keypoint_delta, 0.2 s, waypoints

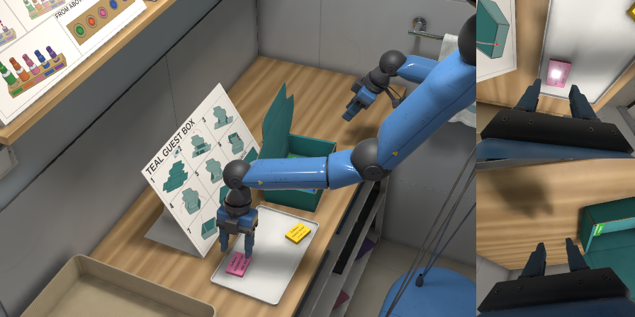R 273 1179 1541, -47 87 18, -36 0 -93, 40. L -76 1240 1063, -8 98 -19, 93 0 -38, 56. Base. Camera 1309, -4 66 75, 100 6 0

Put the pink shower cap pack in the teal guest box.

R500500500 L501513500504501499496501502 B500500500
